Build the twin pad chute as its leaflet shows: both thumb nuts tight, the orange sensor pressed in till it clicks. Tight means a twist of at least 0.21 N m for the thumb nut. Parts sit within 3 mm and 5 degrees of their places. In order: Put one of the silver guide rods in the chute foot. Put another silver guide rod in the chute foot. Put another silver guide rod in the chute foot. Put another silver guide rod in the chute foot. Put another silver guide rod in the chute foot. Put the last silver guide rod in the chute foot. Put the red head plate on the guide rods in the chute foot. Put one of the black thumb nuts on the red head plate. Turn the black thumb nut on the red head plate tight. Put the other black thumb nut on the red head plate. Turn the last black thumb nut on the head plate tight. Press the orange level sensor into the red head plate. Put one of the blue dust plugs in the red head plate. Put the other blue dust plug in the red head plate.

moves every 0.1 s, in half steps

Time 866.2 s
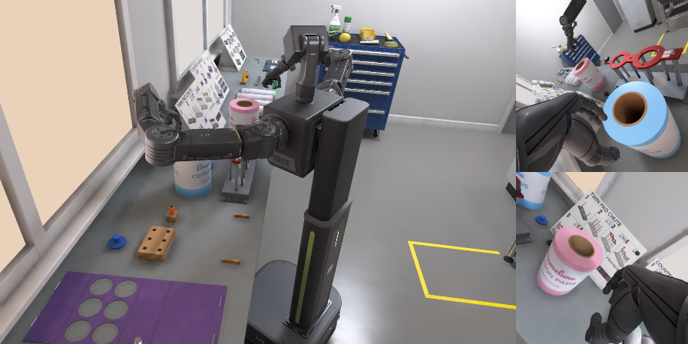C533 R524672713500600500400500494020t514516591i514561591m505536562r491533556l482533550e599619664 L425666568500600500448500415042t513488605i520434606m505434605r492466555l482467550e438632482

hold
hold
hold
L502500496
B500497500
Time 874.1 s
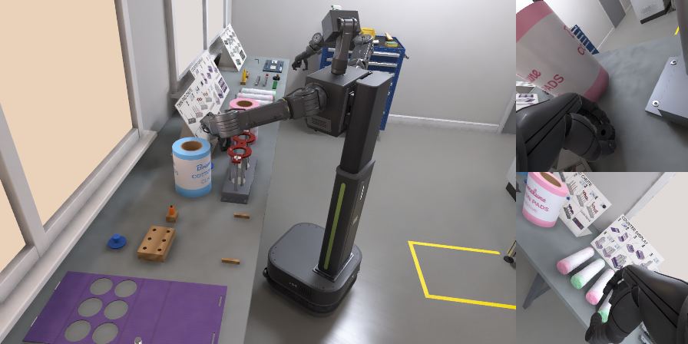C533 R568672792500600500400500494020t514516591i514561591m505536562r491533556l482533550e642619743 L469726649500600500448500415022t513478604i520444605m505443605r492466548l482466544e480653567

L504408502500498500500e497458488
L505384504500494500500r499499499l500499499
L507364507500492500500
L511352509500488500500
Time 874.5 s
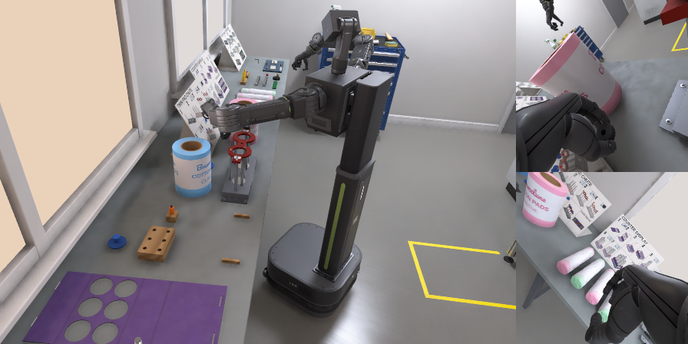C533 R568672792500600500400500494020t514516591i514561591m505536562r491533556l482533550e642619743 L470707650500600500450500413022t513478604i520444605m505443605r492465547l482465543e480646563

L514344514499484498500
Re496496501 L523348523499476498500e501444497
L531362537499468498500e497442509
L543388551500454500500
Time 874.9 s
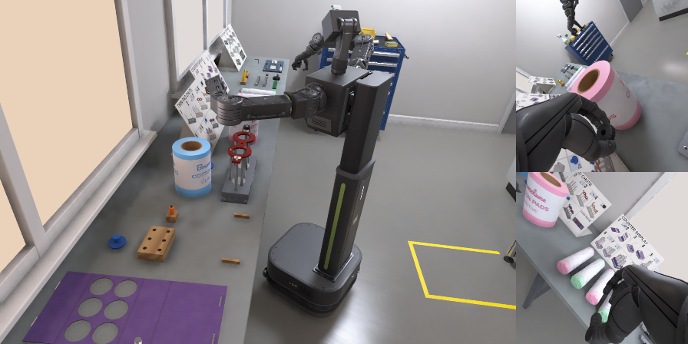C533 R568672792500600500400500494020t514516591i514561591m505536562r491533556l482533550e642618743 L473682654500600500462500408022t513478604i520444605m505443605r491465547l482465543e481636562

L556420563500440500500
L567450576500430500500
L572476584502422499500
L575490587503422498500e486452591
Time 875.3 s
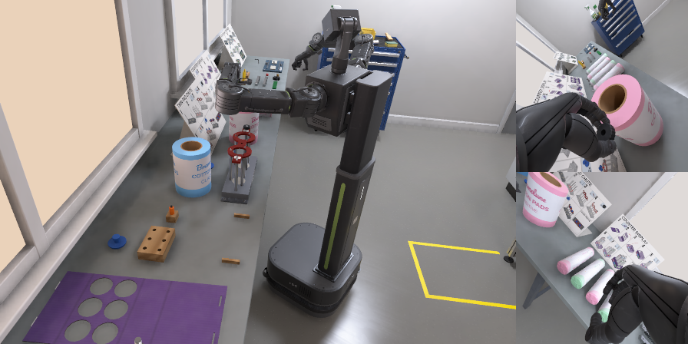C533 R568672792500600500400500494020t514516591i514561591m505536562r491533556l482533550e642618743 L483671666500600498499498400022t513478604i520444605m505443605r491465547l482465543e479628569

L572496584504422499500e488456606
L567498576503428501500e493460617
L560496568503436501500e499470618
L549498556503446501500e505474605
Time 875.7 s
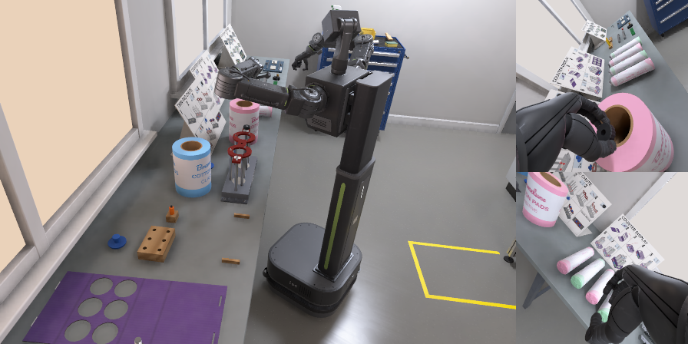C533 R568672792500600500400500494020t514516591i514561591m505536562r491533556l482533550e642618743 L495671680500600499541499409022t513478604i520444605m505443605r491465547l482465543e477621588

L540498546503456501500e511472589
L531498532503466501500e515470569
L522498522501478502500e514472551
L512500511500486500500e511478531
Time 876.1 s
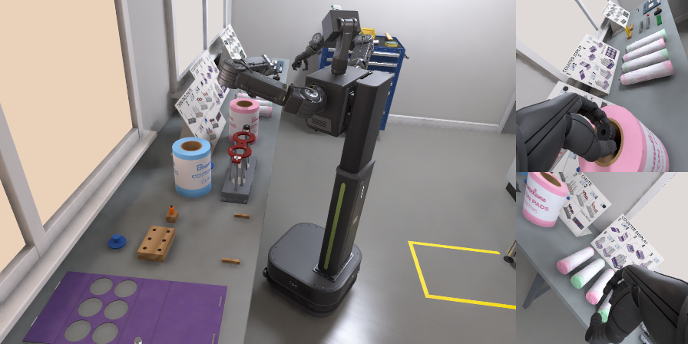C533 R568672792500600500400500494020t514516591i514561591m505536562r491533556l482533550e642619743 L501671687500600500561500420022t513478604i520444605m505443605r491465547l482465543e480616601

L507500503500494500500
hold
hold
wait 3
L499498496
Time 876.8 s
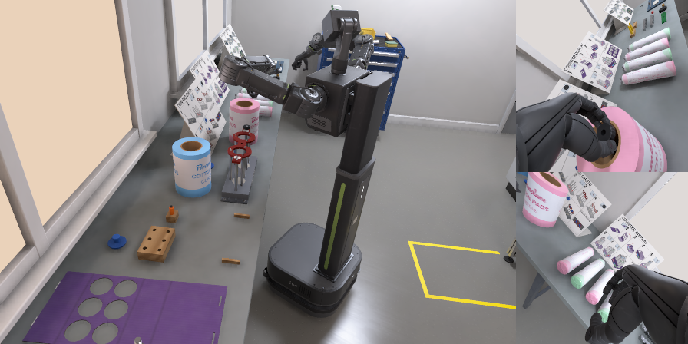C533 R568672792500600500400500494020t514516591i514561591m505536562r491533556l482533550e642619743 L502671688500600500563500422022t513478604i520444605m505443605r491465547l482465543e480615603

hold
Lt503485496m500508497r500499500
hold
hold
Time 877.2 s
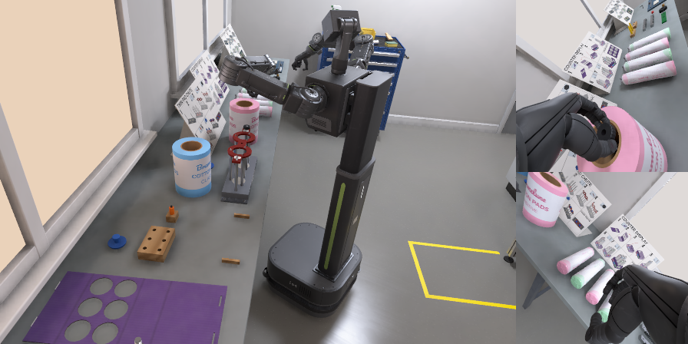C533 R568672792500600500400500494020t514516591i514561591m505536562r491533556l482533550e642619743 L501671688500600500563500422022t514479604i520444605m506443605r491464547l482465543e480615602

B499502500
B496506500
B492513500
B488521500
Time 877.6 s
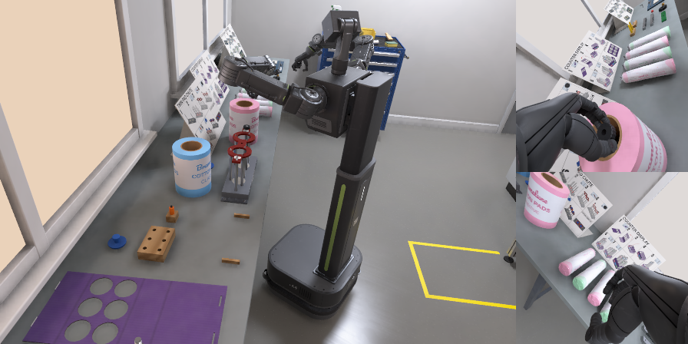C533 R568672789500600499400500494020t514516591i514561591m505536562r491533556l482533550e642618740 L501671684500600500563500422022t514479604i520444605m506444605r491464547l482465543e480615599

B484528500
L499498491 B480535500
B477541500
B474546500
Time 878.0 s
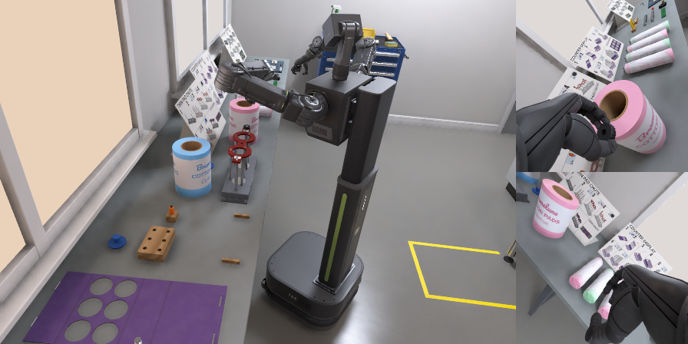C533 R566672770500600500400500494020t514516591i514561591m505536562r491533556l482533550e640618723 L499671665500600500563500422022t514479604i520444605m506444605r491464547l482465543e478615582

Lt500485496 B471550500
B468554500
B467557500
B466560500
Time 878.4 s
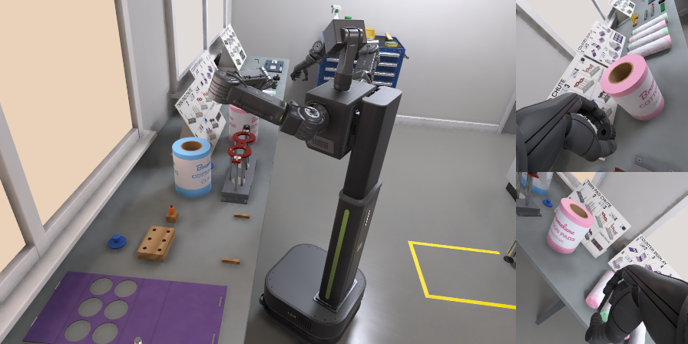C533 R563672743500600500400500494020t514516591i514561591m505536562r491533556l482533550e637618697 L496671638500600500563500422022t513479604i520444605m506443605r491464547l482465543e475615556

B465561500
B464562500
B464562500
B465560500
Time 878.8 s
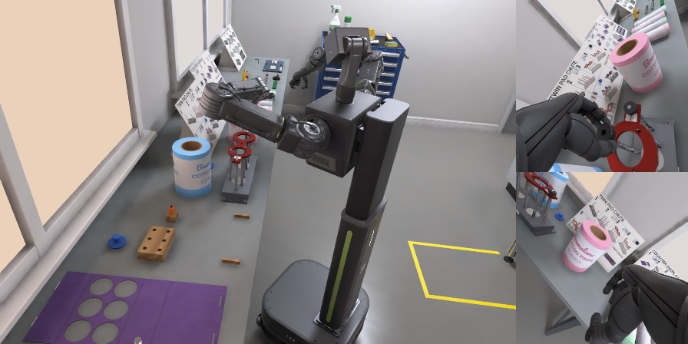C533 R559672712500600500400500494020t514516591i514561591m505536562r491533556l482533550e633619666 L492671607500600500563500422022t513479604i520444605m506443605r491464547l482465543e472615526

B466558500
B468555500
B470552500
B473547500
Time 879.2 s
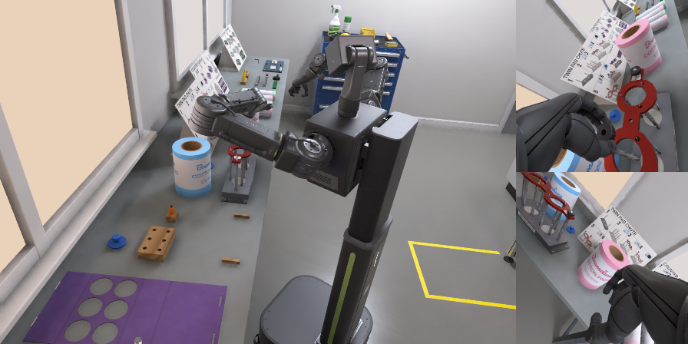C533 R556672685500600500400500494020t514516591i514561591m505536562r491533556l482533550e630619639 L489671580500600500563500422022t513479604i520444605m506443605r491464547l482465543e469615498

B476542500
B479536500
B483530500
B487524500
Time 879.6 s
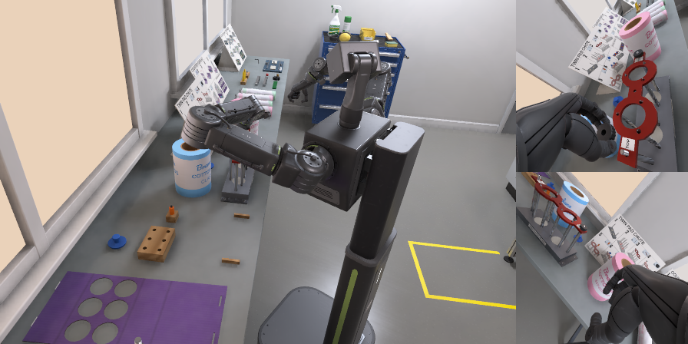C533 R554671668500600500400500494020t514516591i514561591m505536562r491533556l482533550e628618620 L487671563500600500563500422022t513479604i520444605m506443605r491464547l482465543e466615480

B490517500
B494509500
hold
hold
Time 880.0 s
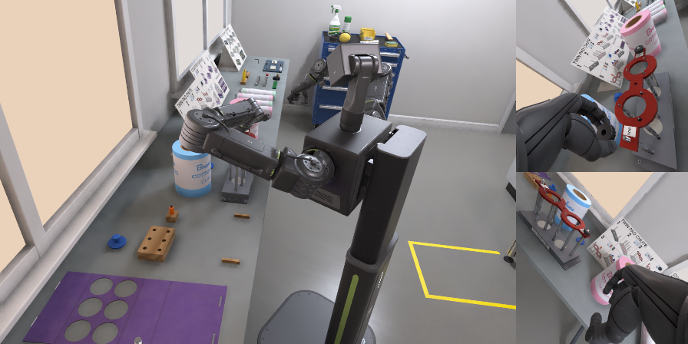C533 R554672664500600500400500494020t514516591i514561591m505536562r491533556l482533550e627618615 L487671559500600500563500422022t513479604i520444605m506443605r491464547l482465543e466615474

hold
hold
hold
L501504494
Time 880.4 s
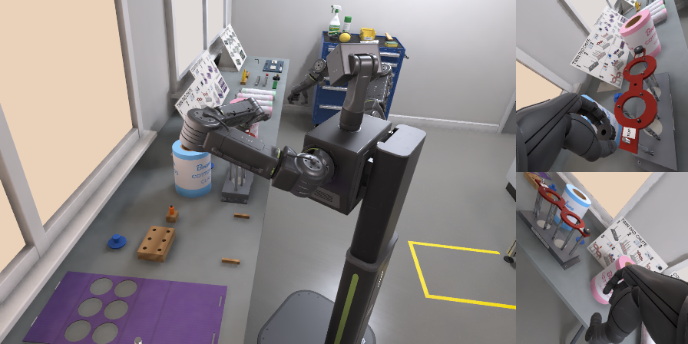C533 R554672664500600500400500494020t514516591i514561591m505536562r491533556l482533550e628619615 L487671559500600500563500422022t513479604i520444605m506443605r491464547l482465543e466615474

L503514498e502496506
L503526501e504490509
L503534501e502498511
L503534498500502500500e500502507
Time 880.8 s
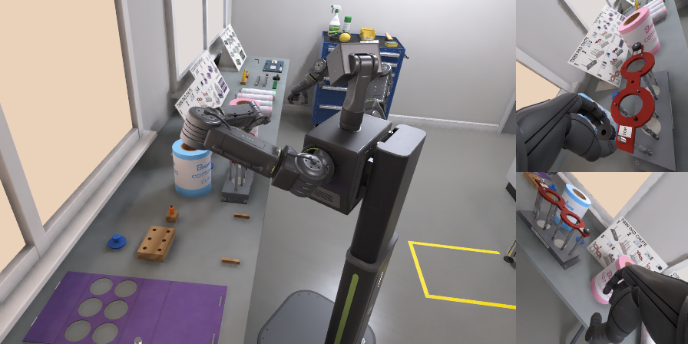C533 R554672664500600500400500494020t514516591i514561591m505536562r491533556l482533550e628618615 L487675560500600500563500422022t513479604i520444605m506443605r491464547l482465543e466614475

L502526496e498512508
L502514496e498506504
hold
hold
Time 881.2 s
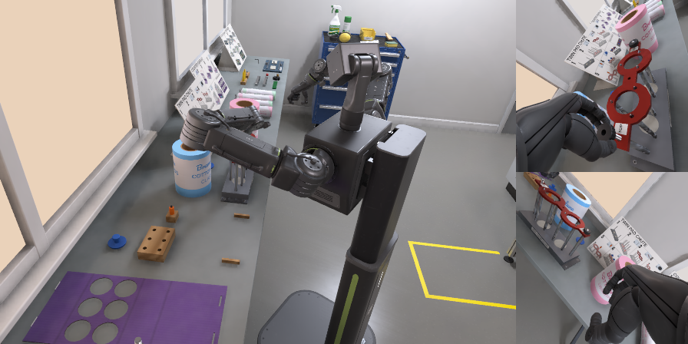C533 R554672664500600500400500494020t514516591i514561591m505536562r491533556l482533550e628618615 L487678560500600500562500421022t513479604i520444605m506443605r491464547l482465543e466615476

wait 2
L501500497
L502504499
L502508499
L502510499
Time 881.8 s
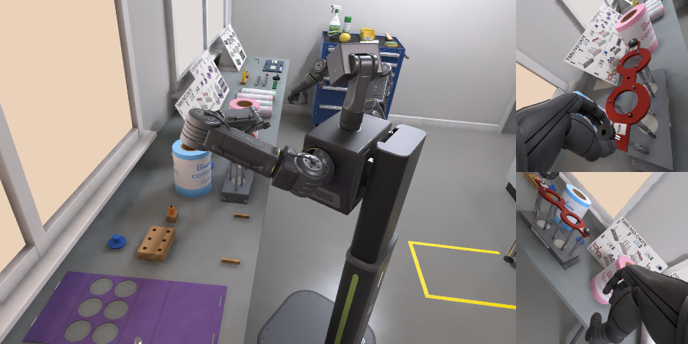C533 R554672664500600500400500494020t514516591i514561591m505536562r491533556l482533550e628618615 L488679560500600500562500421022t513479604i520444605m506443605r491464547l482465543e466615477

L502512499
L501512497
L501510497
L501508497
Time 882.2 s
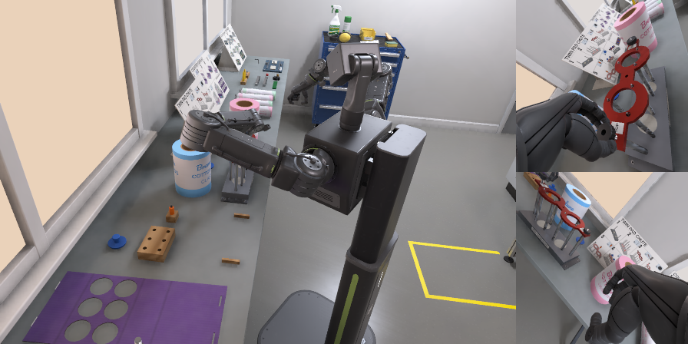C533 R554672664500600500400500494020t514516591i514561591m505536562r491533556l482533550e628618615 L488681560500600500562500421022t513479604i520444605m506443605r491464547l482465543e466617477

hold
hold
hold
L501504497
L501508497
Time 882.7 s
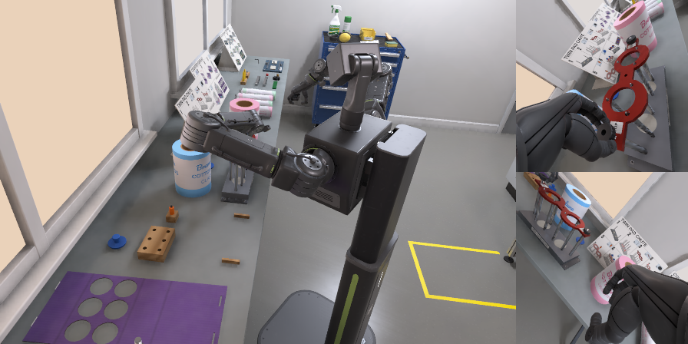C533 R554672664500600500400500494020t514516591i514561591m505536562r491533556l482533550e628618615 L488682560500600500562500421022t513479604i520444605m506443605r491464547l482465543e466617477

L501510497
L501510497500506500500
L502506496500538500500
L501504494500576500500e490508452
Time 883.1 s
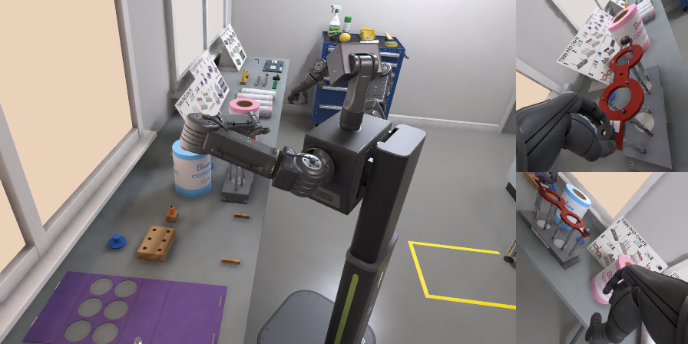C533 R554672664500600500400500494020t514516591i514561591m505536562r491533556l482533550e628618615 L488684560500600499552500415022t513479604i520444605m506443605r491464547l482465543e465619477

L501500494500604500500
L501500494502608499500t501489498i499506499m499506498
L501498497504578499500t500497499i500502499m500502499
L501498497t500501500i500500499m501500500
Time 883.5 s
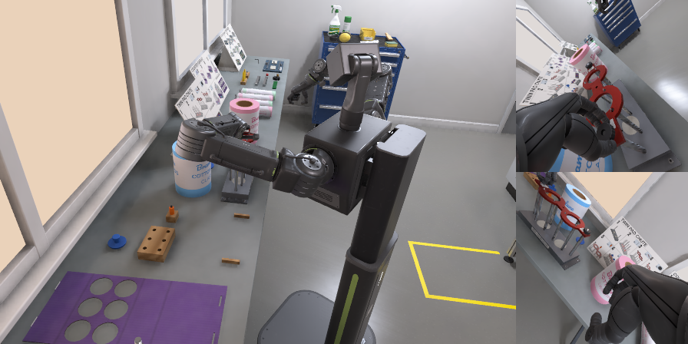C533 R554672664500600500400500494020t514516591i514561591m505536562r491533556l482533550e628619615 L488684560500600500500500400024t513479605i520443605m505443605r491464547l482465543e464620469

Lt500502500i500499500m501499500e501498497
Lt500502500i500498500m500498500
Lt500502500i500498500m500498500
Lt500505500i500494500m500494500r500501501l500501501
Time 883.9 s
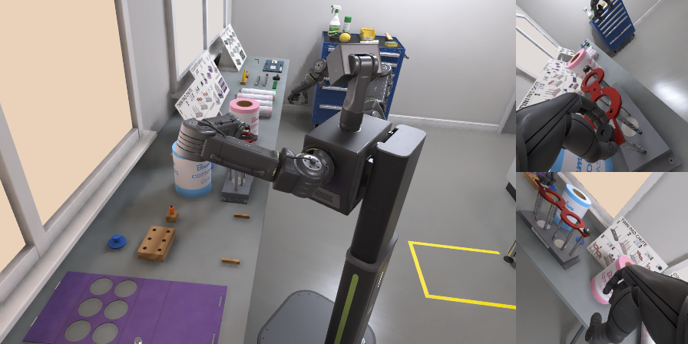C533 R554672664500600500400500494020t514516591i514561591m505536562r491533556l482533550e628619615 L488684560500600501497501400028t513482605i520441605m506440605r491464547l482465543e464619468

Lt500509500i500490500m500490500r500501504
Lr500501503l500502504
Lm499495500r500501506l500501503
Lr500501504l501501505
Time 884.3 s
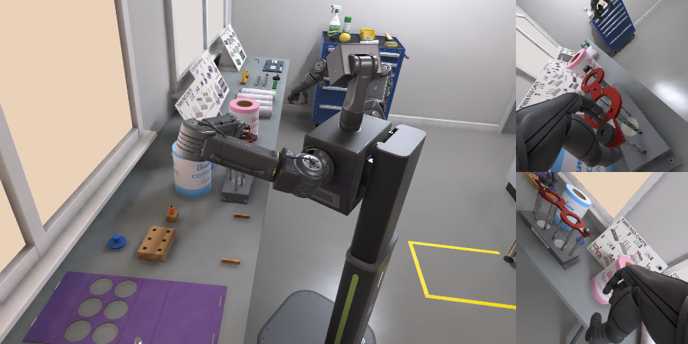C533 R554672664500600500400500494020t514516591i514561591m505536562r491533556l482533550e628619615 L488684560500600501497501400046t513490605i520432605m505431605r492466552l481467546e464619468

Lr500501504
Lr500500502l501501503
L499498510
L499496520l500500501
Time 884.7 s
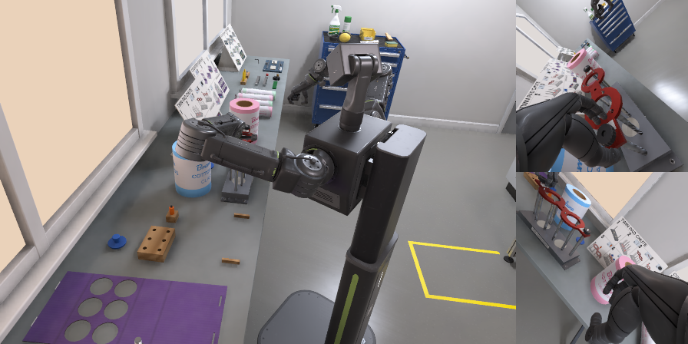C533 R554672664500600500400500494020t514516591i514561591m505536562r491533556l482533550e628619615 L488684561500600501497501400046t513490604i520432605m505431605r492466555l482468550e464619468

L492496524
L485496522
L484498520t499499500
L487498523t498495500
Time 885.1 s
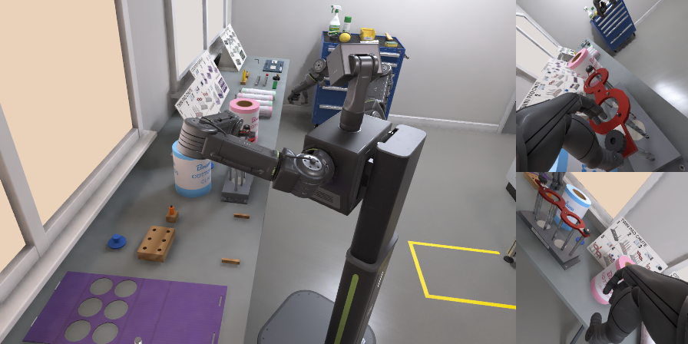C533 R554672664500600500400500494020t514516591i514561591m505536562r491533556l482533550e628619615 L486683565500600500497500400053t514497604i520432605m505431605r492466555l482467550e464620472

L492498520t498493500
Lt499489500
Lt501487500
Lt503487500
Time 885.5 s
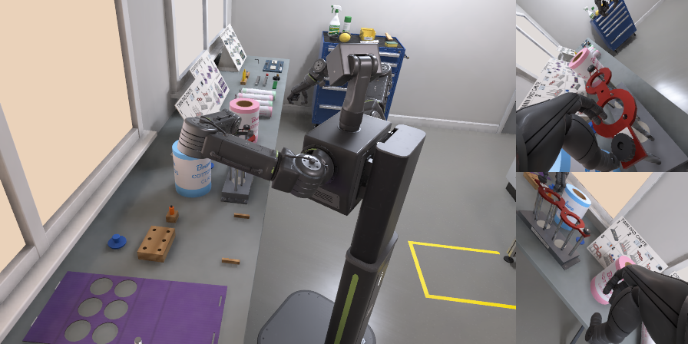C533 R554672664500600500400500494020t514516591i514561591m505536562r491533556l482533550e628619615 L484683567500600500497500400050t508494604i520432605m505431605r492466555l482467550e464620474

Lt505488500
L506498498500500500500t506489500
Lt507491500
Lt508492500
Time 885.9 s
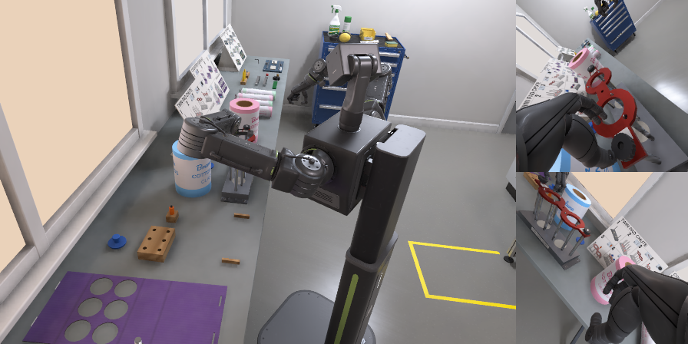C533 R554672664500600500400500494020t514516591i514561591m505536562r491533556l482533550e628619615 L484683567500600500497500400045t508489604i520432605m505431605r492466555l482467550e464620474

Lt509493500
Lt510493500
L508498502t511494500
L513498513t512494500
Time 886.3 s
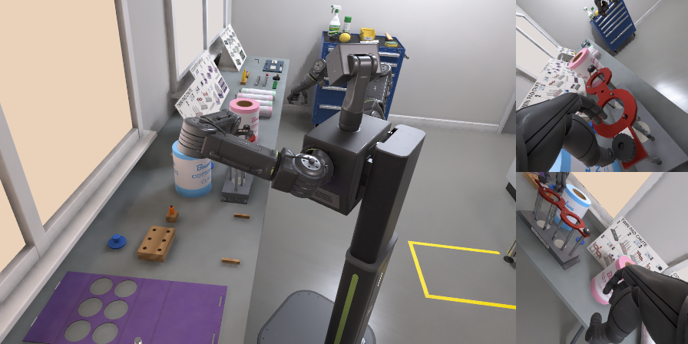C533 R554672664500600500400500494020t514516591i514561591m505536562r491533556l482533550e628619615 L484683568500600500497500400041t509485604i520432605m505431605r492466555l482467550e464620474

L519498521t512496500
L523500521t512498500
L527498516t514499500
L529498505t512503500
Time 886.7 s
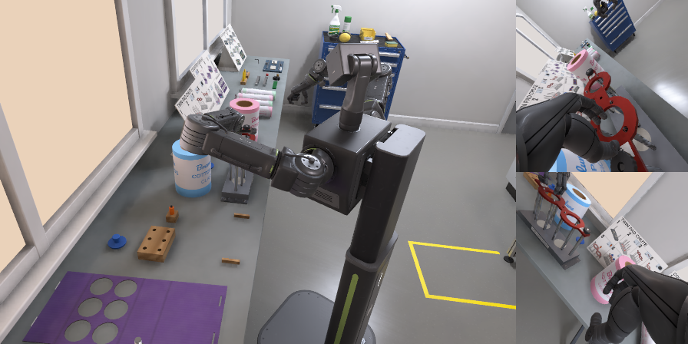C533 R554672664500600500400500494020t514516591i514561591m505536562r491533556l482533550e628619615 L488683572500600500497500400038t520482604i520432605m505431605r492466555l482467550e465620478

L526498492t505506500e503490505
L519500482t495506500
L513500477t491505501
L507502471
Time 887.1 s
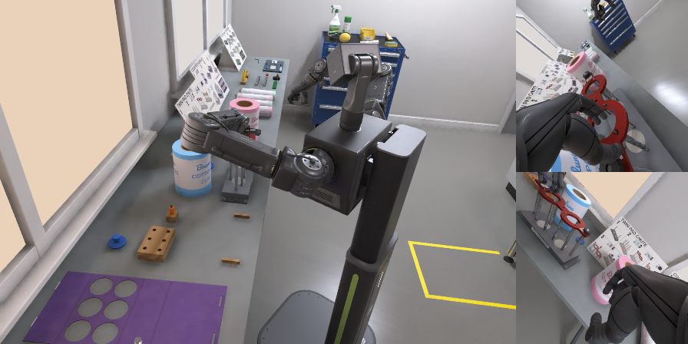C533 R554672664500600500400500494020t514516591i514561591m505536562r491533556l482533550e628619615 L491683569500600501497501400042t518486604i520432605m505431605r492466555l482467550e466619478

L502500467t494504500
L494500466t494506500
L485500469t493508500
L478500478t493507500
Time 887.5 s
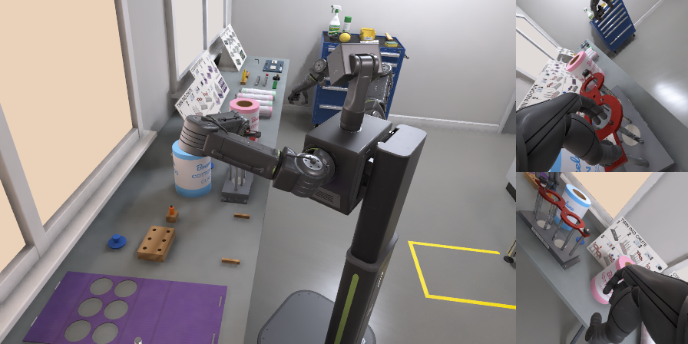C533 R554672664500600500400500494020t514516591i514561591m505536562r491533556l482533550e628618615 L490683565500600501498501400045t516489605i520432605m505431605r492466555l482467550e465619473

L476500489t492506500
L475500502t492503499
L479500512t495500499
L484500520t497497499
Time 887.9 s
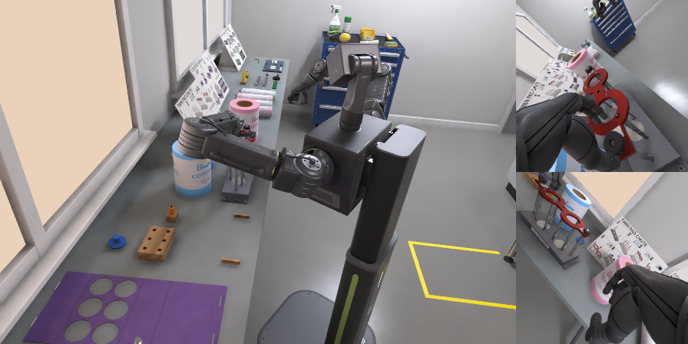C533 R554672664500600500400500494020t514516591i514561591m505536562r491533556l482533550e627619615 L486683565500600500497500400053t509497604i520432605m505431605r492466555l482467550e464619472

L494500523t499495500
L499498527t500493500
L509498528t503491501
L515498523t506490501e507494529
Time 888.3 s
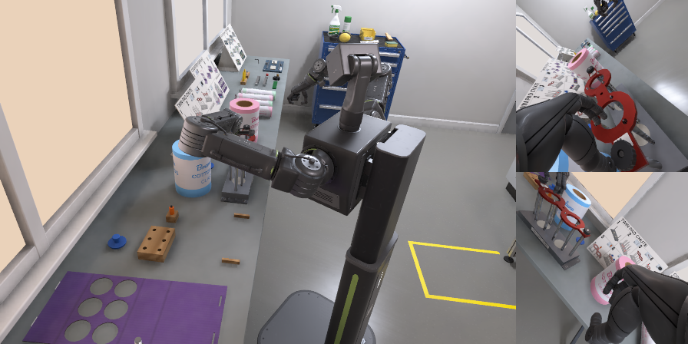C533 R553672664500600500400500494020t514516591i514561591m505536562r491533556l482533550e628619615 L486684570500600500497500400052t503496603i520432605m505431605r492466555l482467550e465620476

L523498516t510489501
L528498506t513490501
L529500493t514495501
L524500482t512500501
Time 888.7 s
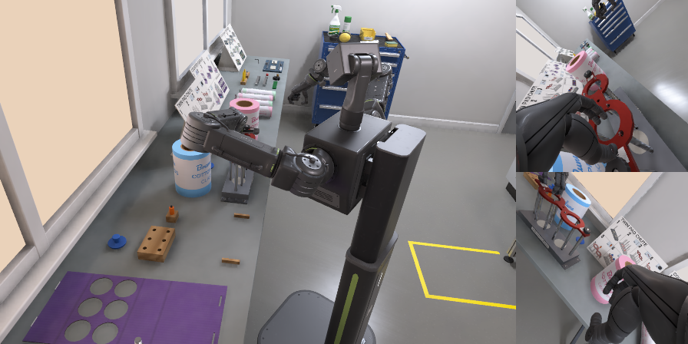C533 R554672664500600500400500494020t514516591i514561591m505536562r491533556l482533550e628619615 L490683571500600500497500400040t515484604i520432605m505431605r492466555l482467550e466619479

L514500474t506503500
L507500471t498505500
L502500470t495505500
L495500470t493506500
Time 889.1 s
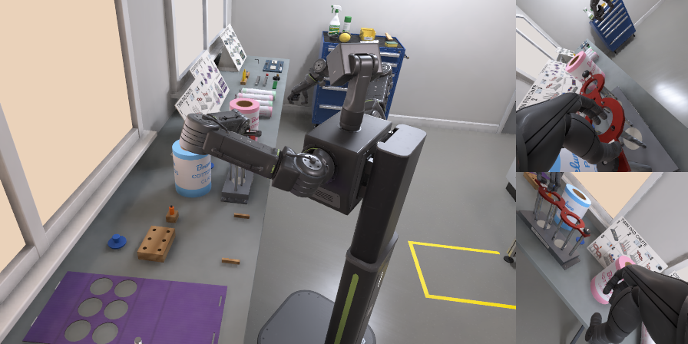C533 R554672664500600500400500494020t514516591i514561591m505536562r491533556l482533550e628618615 L491683567500600500497500400040t518484604i520432605m505431605r492466555l482467550e465618476

L487500470t492508500
L480500477t492508500
L477500487t492507500
L474500500
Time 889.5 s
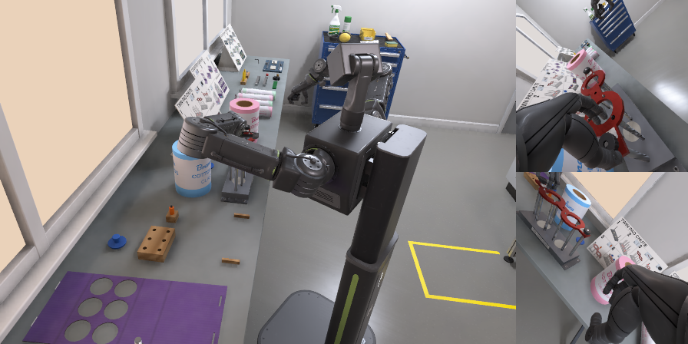C533 R554672664500600500400500494020t514516591i514561591m505536562r491533556l482533550e628618615 L488684564500600500498500400050t511494604i520432605m505431605r492466555l482467550e464619472

L479500512t494500500
L485498522t498498500
L495498525t500496500e505498526
L499498527t501493500e507498532
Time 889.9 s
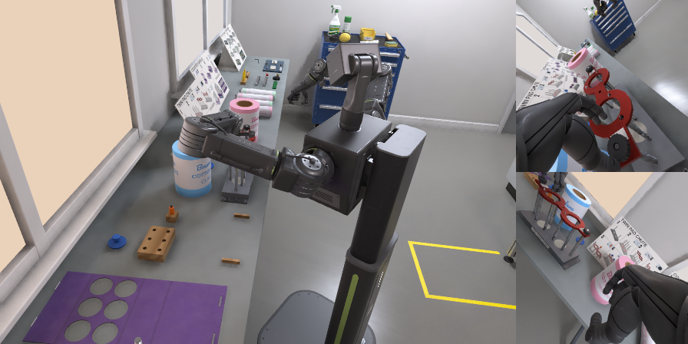C533 R554672664500600500400500494020t514516591i514561591m505536562r491533556l482533550e628618615 L485684567500600500497500400055t507499604i520432605m505431605r492466555l482467550e464620474

L506498527t503490500e508496533
L515498523t506488501
L524498518t509487501
L529498507t512489501
